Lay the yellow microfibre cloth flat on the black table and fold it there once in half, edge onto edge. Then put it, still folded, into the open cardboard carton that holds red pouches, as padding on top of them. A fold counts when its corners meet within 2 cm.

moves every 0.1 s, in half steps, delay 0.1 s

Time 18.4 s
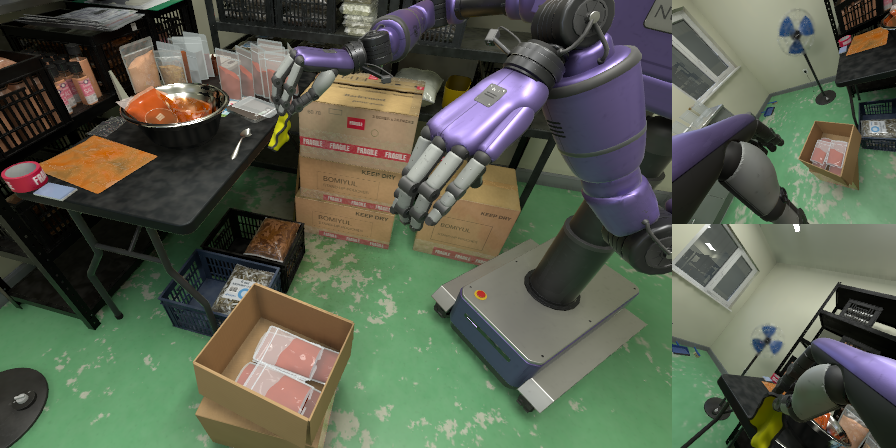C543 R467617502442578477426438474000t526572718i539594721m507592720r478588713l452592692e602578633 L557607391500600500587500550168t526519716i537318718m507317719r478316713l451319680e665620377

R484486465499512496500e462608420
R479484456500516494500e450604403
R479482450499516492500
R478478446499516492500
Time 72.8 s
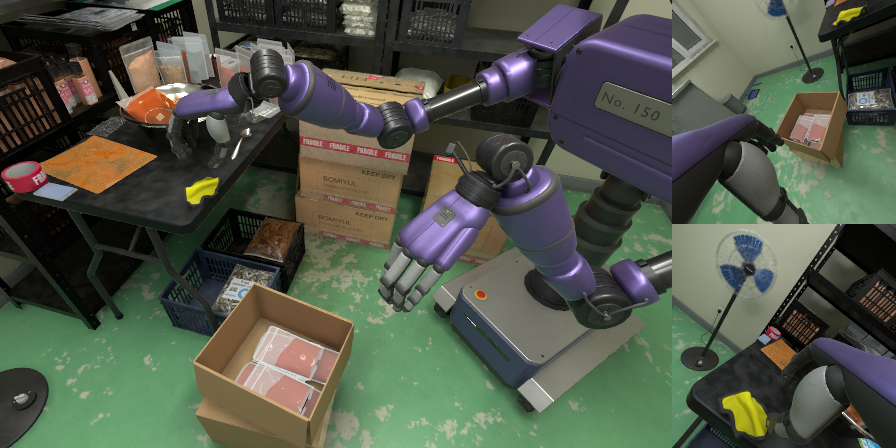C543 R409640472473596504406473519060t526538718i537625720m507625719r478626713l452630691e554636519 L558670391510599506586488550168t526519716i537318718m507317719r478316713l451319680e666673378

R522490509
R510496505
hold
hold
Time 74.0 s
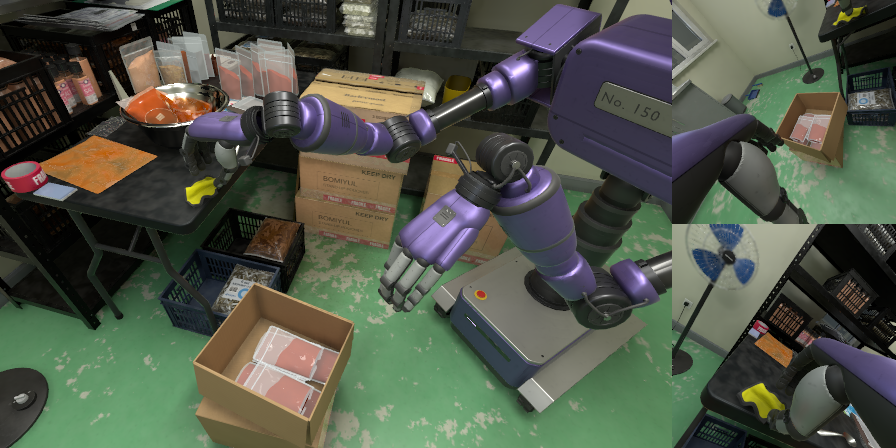C543 R414652458465592519418460542046t527545717i537617719m507618719r478617713l452621691e560640503 L558670391510599506586488550168t526519716i537318718m507317719r478316713l451319680e666673378

R516542442510526518500t500503500i500498500
R513536458508518512500t500506499i500496500m500498500
R509530476504508507500t499500500i500501500m500499500
R504522492i500502500
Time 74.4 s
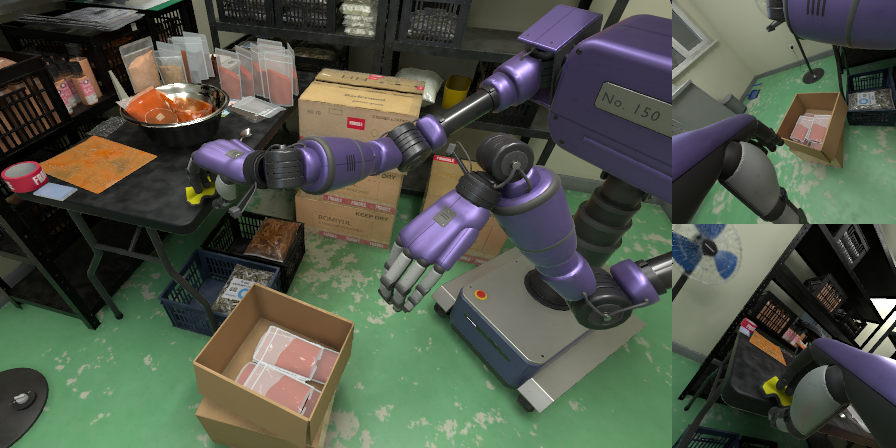C543 R416660449459586530430449551038t527550717i537614719m507616719r478617713l452620691e563638489 L558670391510599506586488550168t526519716i537318718m507317719r478316713l451319680e666673378

R504520499
R503516503
R503514503501498502500
R506510504504494507500
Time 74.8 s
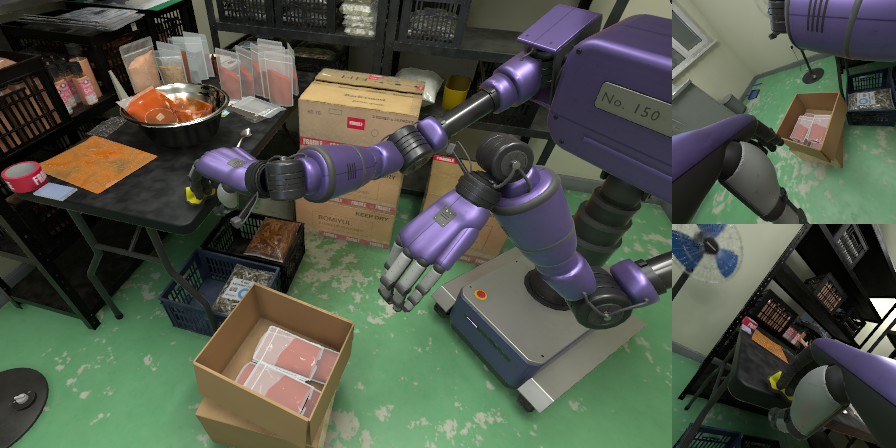C543 R416664449459586530430449550042t526548717i537616719m507616719r478617713l452620691e564640490 L558670391510599506586488550168t526519716i537318718m507317719r478316713l451319680e666673378

R509508503509488514500
R513512506511484521500
R515514506515480525500m500501500e517560557
R515514508515480527500e515554564
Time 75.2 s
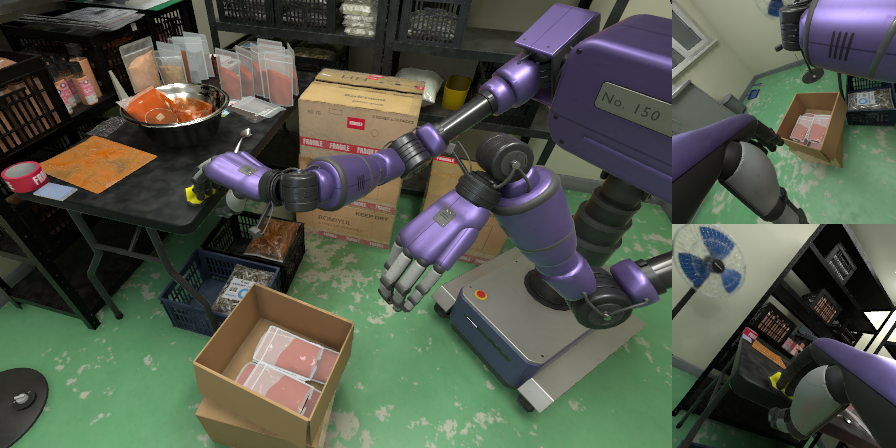C543 R417666449443576531433435537042t526548717i537616719m507616719r478617713l452620691e568654502 L558670391510599506586488550168t526519716i537318718m507317719r478316713l451319680e666673378

R511514509513480527500
R511516507511480526500
R510514509509480527500
R509510508508484523500m500499500
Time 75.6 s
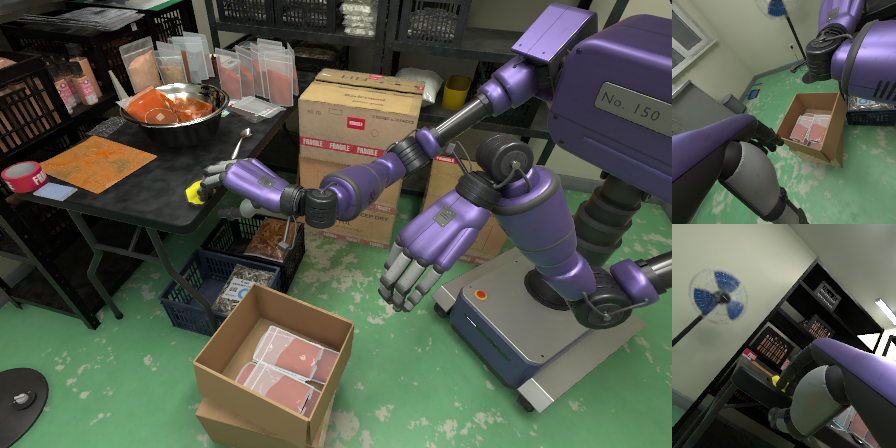C543 R418668451424559528444419520042t526548717i537616719m507617719r478617713l452620691e572665520 L558670391510599506586488550168t526519716i537318718m507317719r478316713l451319680e666673378

R506508506505490515500
R503502501503494508500
hold
hold
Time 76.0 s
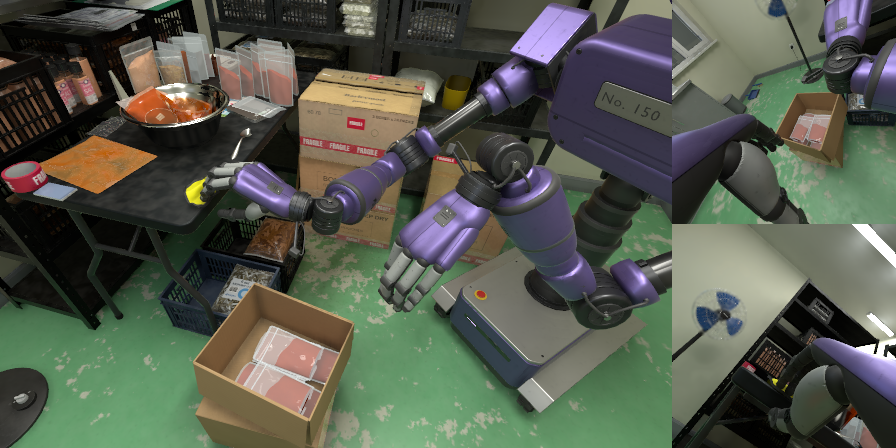C543 R418668451418552525450415515042t526548717i537616719m507616719r478617713l452620691e573667526 L558670391510599506586488550168t526519716i537318718m507317719r478316713l451319680e666673378

hold
Rt500504500i500496500m500495500r500495500l500496500
R503496501i500495500l500495500
R503494501t500504500i500495500m500494500r500494500l500495500
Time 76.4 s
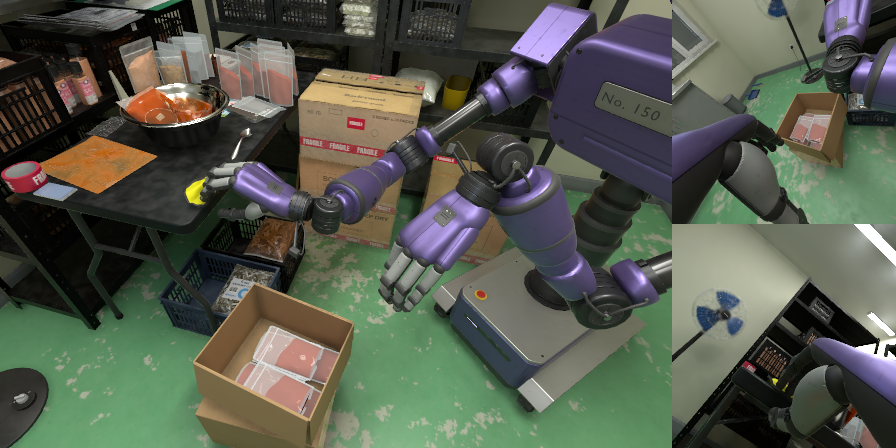C543 R419668451419552525450415515037t526551717i537614720m507614720r478613713l452617691e573667526 L558670391510599506586488550168t526519716i537318718m507317719r478316713l451319680e666673378

R501494502t500504500i500494500m500494499r500494500l500495500
R501494502t500504500i500494500m500493499r500494500l500495500
R501494502t500504500i500493499m500493499r500494500l500495500
R501494502t500504500i500493499m500494499r500494500l500495500
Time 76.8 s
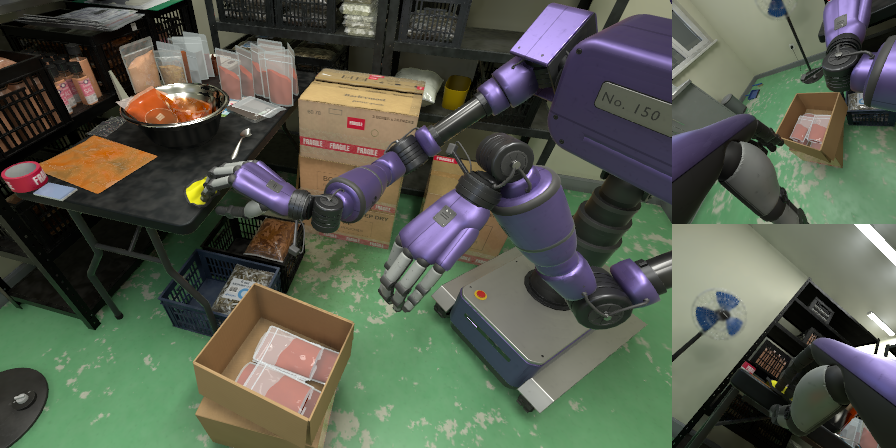C543 R418667451419553525450415515026t526555717i537608720m507608720r478606713l451611691e573667526 L558670391510599506586488550168t526519716i537318718m507317719r478316713l451319680e666673378

R501496502t500504500i500493499m500494499r500494500l500495500
R503496501t500504500m500494500r500494500l500494500
R503494501t500504500i500494500m500495500r500494500l500494500
R503496503t500504500i500495500m500494499r500494500l501494500
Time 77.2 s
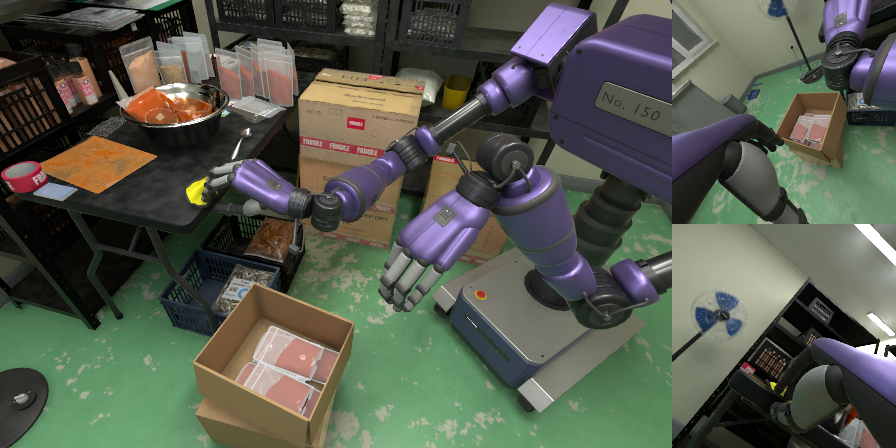C543 R418666451419553525450415515016t527561718i537602720m507603720r478598713l451603691e573667526 L558670391510599506586488550168t526519716i537318718m507317719r478316713l451319680e666673378

R505496503t500504500i500494500m500493499r500494500l501494500
R506496500t500504500i499493499r500494499l500494500
R508496499t500504500i499493499m500494499r500494499l500495500
R508496499t500504500i500493499m500494499l500495500
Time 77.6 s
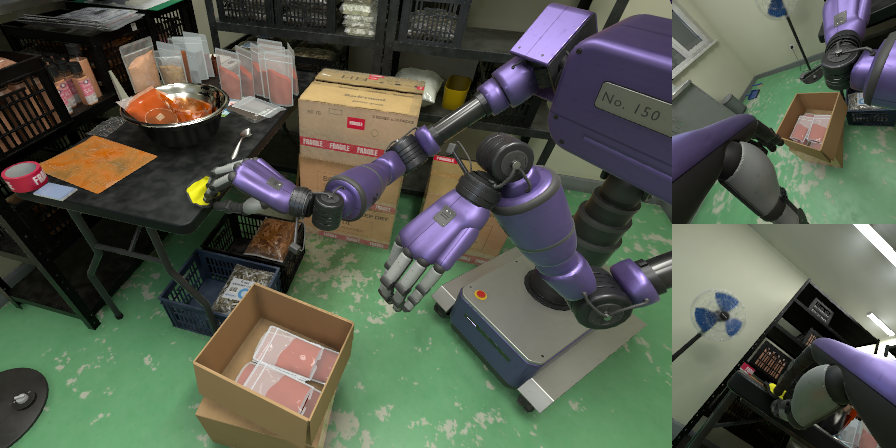C543 R419665451419553525450415515005t527566718i537597720m507597720r478590713l452595691e573667526 L558670391510599506586488550168t526519716i537318718m507317719r478316713l451319680e666673378

R506496500t499504500i500493500m500494500
R503496501t499505500i500494500m500495500
R501494502499500498500t500506500i500494499m500495500
R499486503497500491500t500505500i500496499m500496500
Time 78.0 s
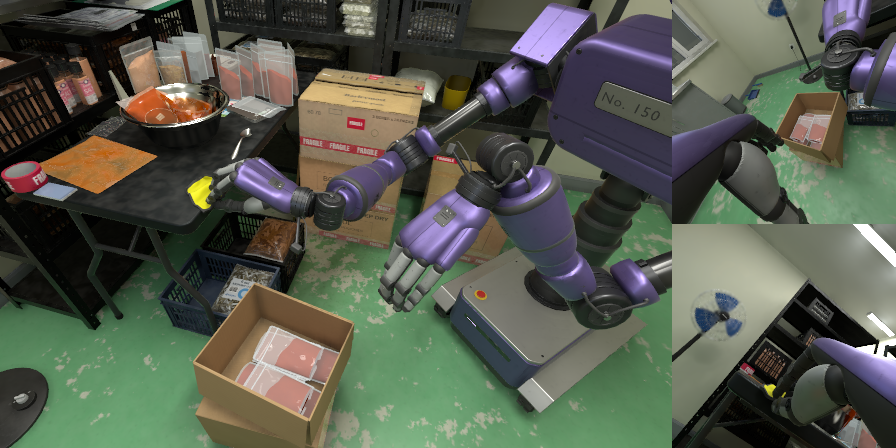C543 R420664451419553525449415515000t526567719i537592721m507590719r478588712l452592691e573667526 L558670391510599506586488550168t526519716i537318718m507317719r478316713l451319680e666673378

R497476503494500483500t501508498i499493498m500499499
R495464504492498475500t501513496i499490497m500498499
R495460504490498472500t501516494i499489496m500496498
R495464504491498473500t501516495e476464472
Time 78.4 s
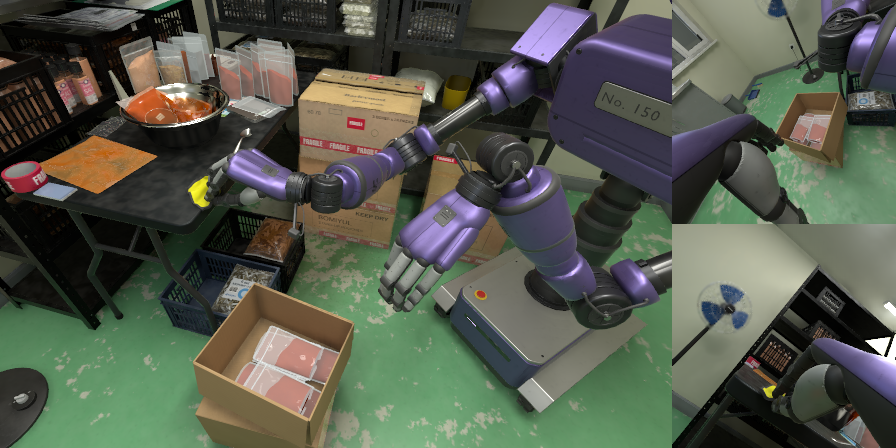C543 R419659451429568521435426519000t526569719i537591721m507588719r478588712l452592691e570663524 L558670391510599506586488550168t526519716i537318718m507317719r478316713l451319680e666673378

R499474503494498481500e479470475
R501486502497500492500
hold
R503498501501500502500
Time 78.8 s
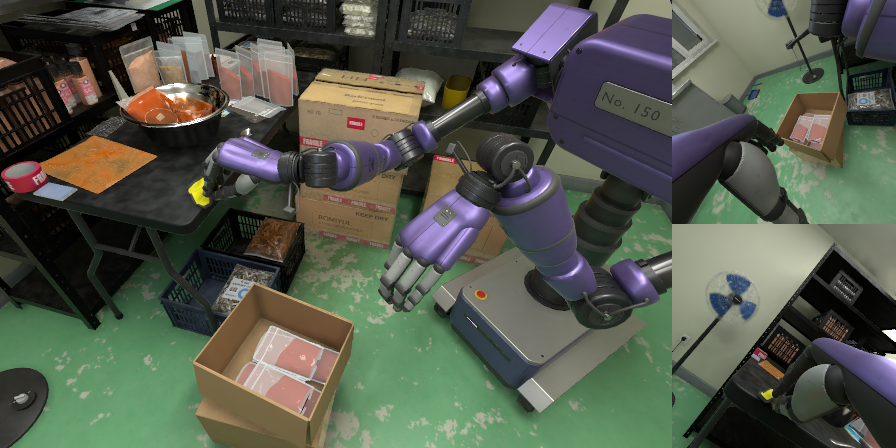C543 R419657451436575518428434521000t526570718i537592721m507588719r478588712l452592691e568660523 L558670391510599506586488550168t526519716i537318718m507317719r478316713l451319680e666673378

hold
hold
hold
hold
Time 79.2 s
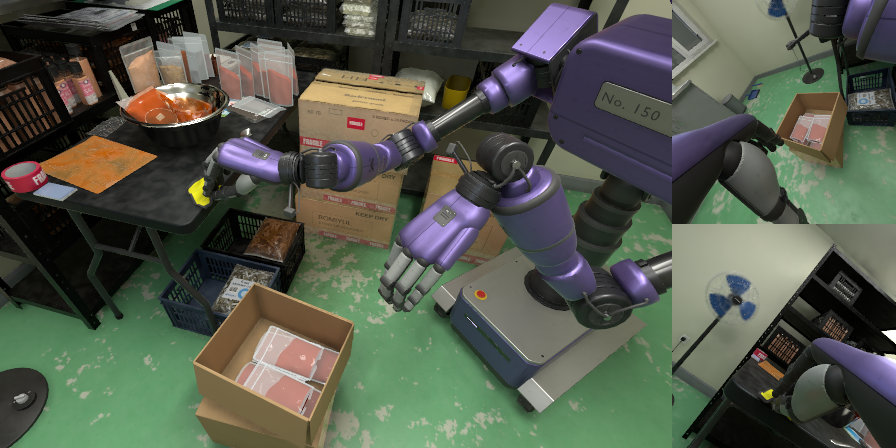C543 R419657451436574518428433520000t526570718i537592721m507588719r478588712l452592691e568660523 L558670391510599506586488550168t526519716i537318718m507317719r478316713l451319680e666673378

R499488503499500496500
R495480504497500492500
R490464508495500485500
R487456511493500479500
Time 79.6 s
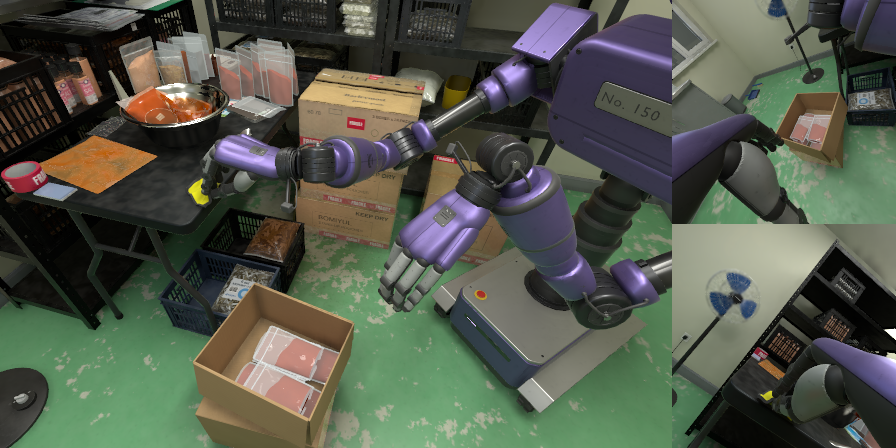C543 R418654452440578517425438522000t526570718i537592721m507588719r478588712l452592691e566657521 L558670391510599506586488550168t526519716i537318718m507317719r478316713l451319680e666673378

R485446513494500475500
R489444512494500475500
R493440511492500477500
R498440511492500477500
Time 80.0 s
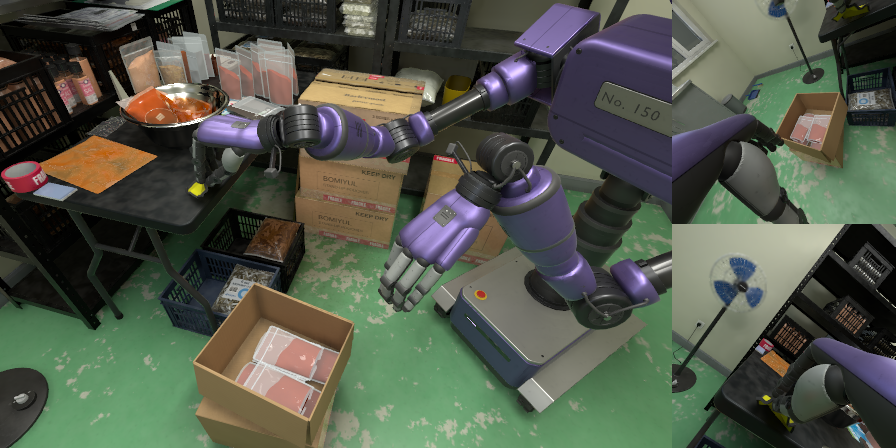C543 R416643454457589512414455524000t526570718i537592721m507588719r478588712l452592691e559644515 L558670391510599506586488550168t526519716i537318718m507317719r478316713l451319680e666673378

R498440511492500477500e470422466
R498444511494500481500
R499458511496502487500
R502472506497500492500
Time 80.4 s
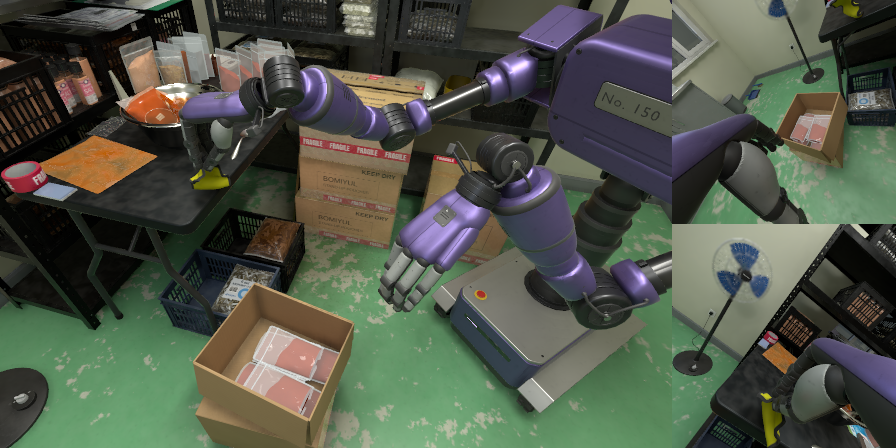C543 R416633456472596508408471527000t526570718i537592721m507588719r478588712l452592691e553629510 L558670391510599506586488550168t526519716i537318718m507317719r478316713l451319680e666673378

R503486503499500498500
hold
hold
hold
